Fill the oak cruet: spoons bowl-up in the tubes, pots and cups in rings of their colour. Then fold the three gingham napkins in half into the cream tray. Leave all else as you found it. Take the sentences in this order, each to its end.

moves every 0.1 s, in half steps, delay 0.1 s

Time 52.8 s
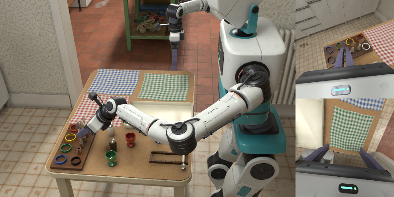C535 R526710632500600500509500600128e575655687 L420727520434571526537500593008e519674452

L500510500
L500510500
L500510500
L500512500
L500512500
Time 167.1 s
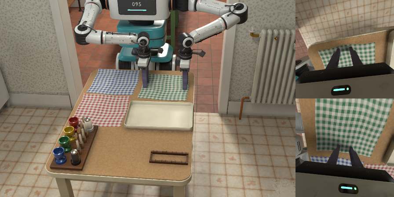C535 R487749644500600500484500401039e412674649 L539749636500600500484500401040e606660662

R500506500500500500494 L500504500500500500494
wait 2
L500506500
hold
R500506500500500500494 L500504498500500500494
hold
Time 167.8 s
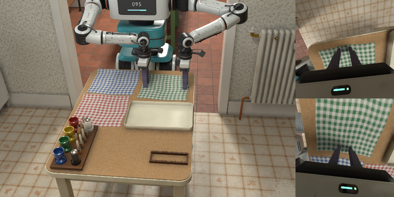C535 R487749645500600500484500401028e412674649 L539749636500600500484500401028e606660662

R500506500500500500494 L500506498500500500494
hold
R500506500500500500494 L500506500500500500494
hold
R500506498500500500494 L502506500500500500494
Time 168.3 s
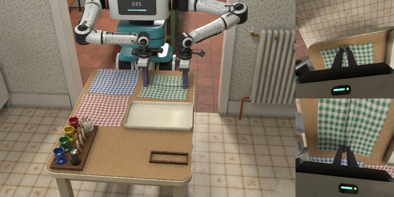C535 R487749645500600500484500401017e412674649 L539749636501600500484500401017e606660662

hold
R500506498500500500497 L500504500500500500496
hold
R498506498500500500497 L500506498
hold
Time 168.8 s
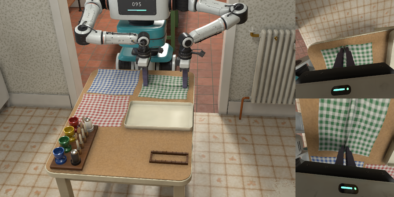C535 R487749645500600500484500401002e412674649 L539749636501600500484500401010e606660662

R500506500500500500497 L502506500500500500497
R500508500
hold
R500506500500500500504
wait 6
R500496500502500500490 L500496498502500500495
R500486500 L502484500
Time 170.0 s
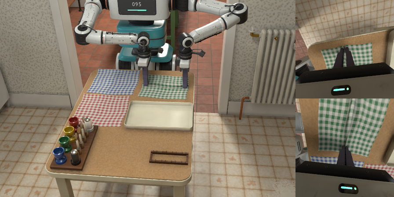C535 R487749645500600500484500401002e412674649 L539749636500600500484500401010e606660662

R498472500 L500472500
R498460500 L500462500
R500458500 L500460500
R500460500 L500460498
R500460500 L500460498
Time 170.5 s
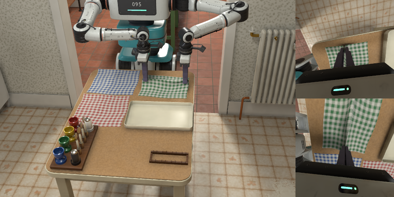C535 R487740645500600501484501401002e412669648 L539740636500600500484500401008e607657663

R500458500 L500460500
R500458500 L502460500
R500460500 L502462500
R500462496 L500462498
R499460492 L498460494500500502500
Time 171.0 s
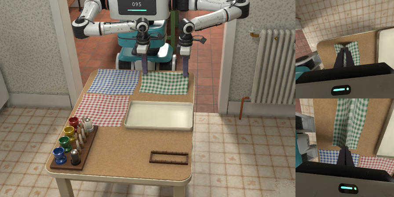C535 R487728644500600501484501401002e412664647 L539728636500600500484500401008e608654665

R497462488496500500500 L499462490498498502500
R497464484494498502500 L497464486494498500500
R495464478492498501500 L495466482492498499500
R494468474490498501500 L496466476492498501500
R494470472490498501500 L496468474492498501500e498484498
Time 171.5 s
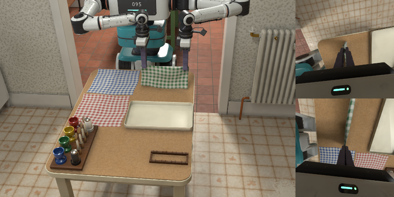C535 R486718640499600496485495401002e412657647 L538718632499600496485496401008e608652665

R494470470492498501500 L496468474490498501500
R494472472492498501500 L496470476492498501500
R496476476492498501500 L495476480494498502500
R495482482494498502500 L495482484494498500500
R497488488496500502500 L497488488
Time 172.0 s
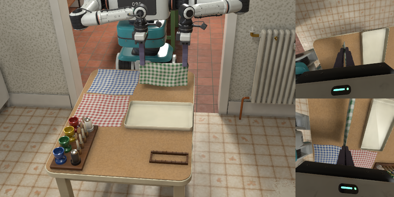C535 R484710632498599488487488402002e411653647 L537710626498599488487488401008e607649663

R498494494 L498494494498500500500
hold
L502500500
R500500500
hold
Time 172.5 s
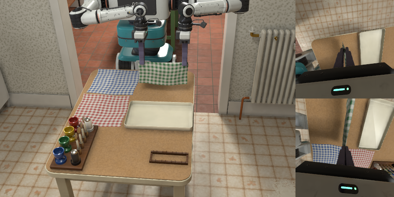C535 R484709631498599487487486402002e411652647 L537709624498599487488487402008e607648663

hold
hold
hold
hold
hold
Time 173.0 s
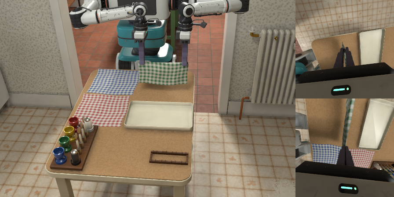C535 R484709631498599487487487402002e411652647 L537709624498599487488487402008e607648663

hold
hold
hold
hold
hold
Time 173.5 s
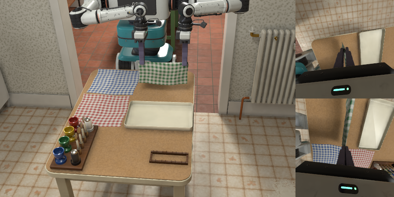C535 R484709631498599487487487402002e411652647 L537709624498599487488487402008e607648663

R497500486498500500500 L499500486498500500500
R496502470494500500500e494492502 L496502470494500502500
R495502454492500499500 L493504455492500501500
R494502443492498501500 L494502445490500499500
R492504439490498501500 L492502439490500501500
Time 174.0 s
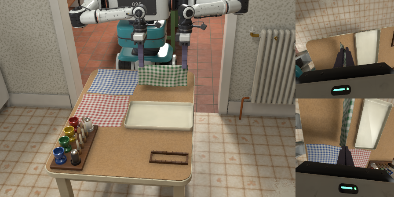C535 R483709622497598482488482402002e411651647 L535709615498598482488482402008e604649660

R492504441490500501500 L492504439490500501500e487496483
R492502441490500501500 L494502441490500501500e485494483
R492502439490500501500 L494502441490500501500e485496483
R494502439490500501500 L494504439490500501500
R494502441488500501500 L494504439490500501500
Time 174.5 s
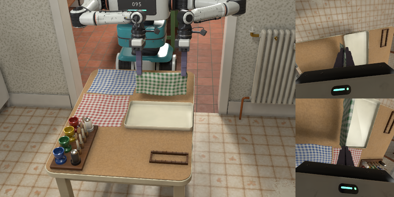C535 R481710605496596474488473404002e412651647 L533710598496596473488473404008e600648655

R494504441488500499500 L492502441490500501500
R492504441490500499500 L492500441488500501500
R492502439490500501500 L494502441490500501500
R494502439490500501500 L494502439490500501500
R494502441490500501500 L494502439490500501500
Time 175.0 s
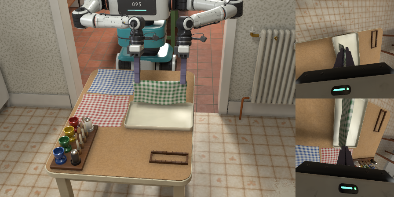C535 R479711588496594465488465407002e415652647 L531711582495593465488465407008e595649650

R492502441490500501500 L492502441490500501500
R492502441490500501500e516498499 L492502441490500501500
R494502439488500501500e514496501 L494502441488498501500
R494500439488500501500 L492502441488498501500
R494502441490500499500 L492502441490500501500
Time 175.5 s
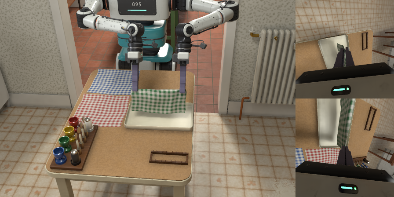C535 R477711572494590456489456411002e421652646 L529711565494590456490456411008e589651644

R492504445490500499500 L494502445492500501500
R493502453490500501500 L495502454492500499500
R496500466 L496500466492500499500e487498491
R498500476496498500500 L498500476e488496493
R499500488
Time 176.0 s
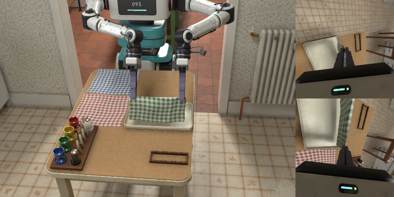C535 R475712560495587451489451414002e426654646 L528712553494587451490450414008e584651641

R498500496498500500500 L498500498
hold
hold
hold
hold
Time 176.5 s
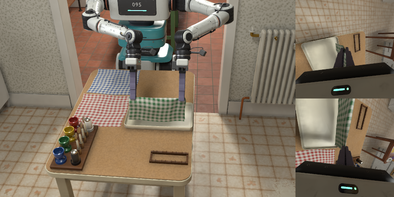C535 R475712560495587450489450414002e425655646 L527712553494587450490450414008e584651640

hold
hold
hold
hold
hold
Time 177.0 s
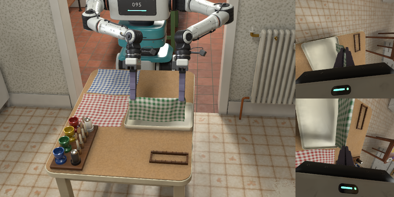C535 R475712560495587450489450414002e425655646 L528712553494587451490450414008e584651640

hold
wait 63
R500506500 L502506500498500500500
R502514500498500502500 L502514498
R502522500 L502522498498500502500
R502526500496502502500 L502526498496502502500
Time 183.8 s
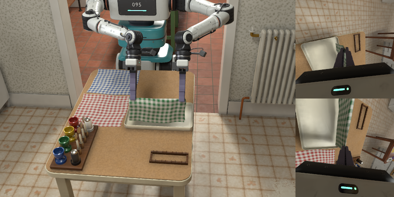C535 R476714560494586450490449414002e426656646 L528714553494586450490449414008e584653641

R502526502 L502528502
R502524504496500500500 L502526506496500500500
R501522508496500500500 L503524510496500502500
R503522514496500502500 L503520514496500502500
R503518518496500502500 L503518516496500500500
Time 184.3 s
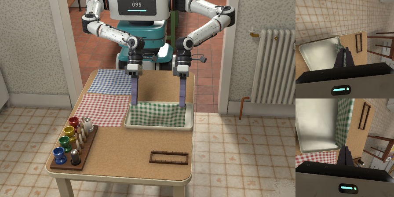C535 R476721561493584447489446416002e423660646 L529721554493584446490446417008e588656643

R503518520496500502500e482500503 L503518520496500500500
R501518522496500500500 L503516522496500502500
R503516522496500500500 L503516520496500502500
R503516520496500502500 L503518520496500500500
R503516518496500502500 L503516520496500500500
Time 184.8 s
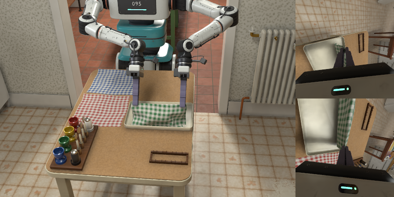C535 R477726567493582443490442419002e419661646 L529726560492582443490442419008e592658646

R503518520496500500500 L503516520496500500500
R503518520496500500500 L503518520496500500500
R503518520496500502500 L503518520496500502500
R503516520 L503518520496500502500
R503516520496500500500 L503518520
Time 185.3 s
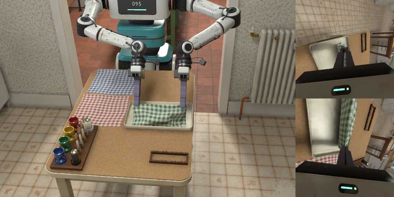C535 R478731573492579440490439421002e417663647 L530731566492579439490439422008e595660649

R503518520496500500500 L503518518496500500500
R503518520496500500500 L503518518
R503518518496500502500 L503518520496500500500
R501518518e500504500 L503518520
R503518520498500500500e498502500 L503520520498500502500
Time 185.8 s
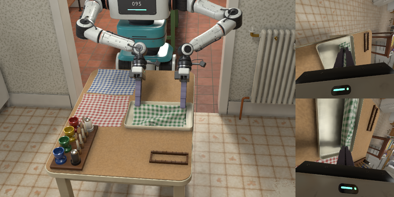C535 R478736578492577437491436423002e416666647 L531736571492577437490436424008e598663652

R503518520496500500500 L503518518496500502500
R501518518 L503518518
R501520518498500500500 L503520520498500500500
R503520518 L503520518498500500500
R503518518498500502500 L501518518498500500500
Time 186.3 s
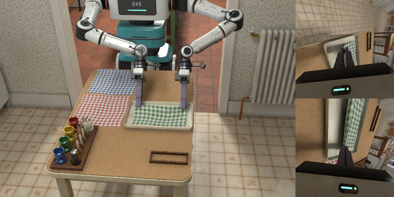C535 R479741583492576435490435425002e415669647 L531741577491575435491434426008e600667655

R503514516 L501514516
R501512512498502500500 L503512512
R499508508 L502508506498500500500
R500504504 L500504502
R500502500
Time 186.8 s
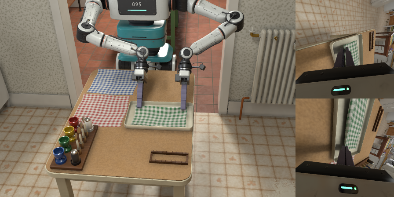C535 R479744587491575434490433426002e416671648 L532744580491574433491433427008e601668656

hold
hold
R500500500500500500517 L500500500500500500511
hold
hold
hold
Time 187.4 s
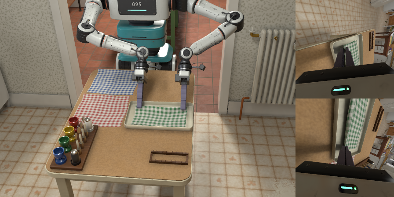C535 R479745587491575434490434426002e416671648 L532744580491574433491433427019e601668656

hold
hold
hold
hold
R502494506 L502494506
R501486512 L501488512
